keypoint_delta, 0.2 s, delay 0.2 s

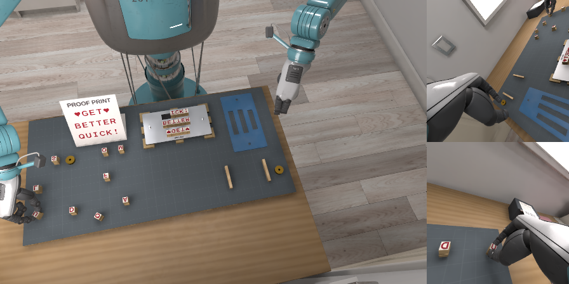R -433 831 176, 24 97 -10, -39 0 -92, 2, tips 15 34 124, 16 59 125, 7 43 71. L 208 691 443, 0 100 0, 21 0 98, 10, tips 15 -29 124, 15 -65 125, 7 -43 74. Base. Camera 876, 4 90 43, 100 -5 0

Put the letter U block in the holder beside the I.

R501475500498501496502501505t501512496i502489496m500500495 L500500500499500495501500504t500500500i500499500m500500500
